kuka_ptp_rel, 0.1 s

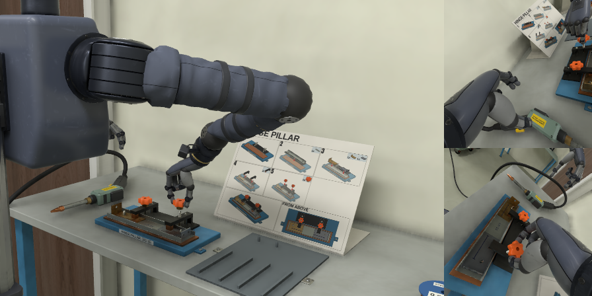R joints 81 31 -112 102 98 -33 -34, 420 -9 91, -1 0 -100, -8 100 0, 20, tips 14 22 124, 15 69 125, 7 45 62, -10 43 56, -22 42 51. L joints 59 90 -86 110 131 -24 -52, 448 347 170, 10 -27 -96, -78 57 -24, 74, tips 15 -2 125, 23 -91 125, 7 -91 125, -10 -40 66, -22 -39 59. Torso joints 836. Base. Camera -451 -894 535, 74 63 -23, 65 -76 3

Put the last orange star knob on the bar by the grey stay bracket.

R: PTP_REL {A1 0.00, A2 0.10, A3 0.00, A4 0.08, A5 0.00, A6 0.03, A7 -0.05}
R: GRIP(4.6)
L: PTP_REL {A1 0.02, A2 0.03, A3 0.02, A4 0.14, A5 -0.26, A6 0.06, A7 0.27}
L: GRIP(74.2)
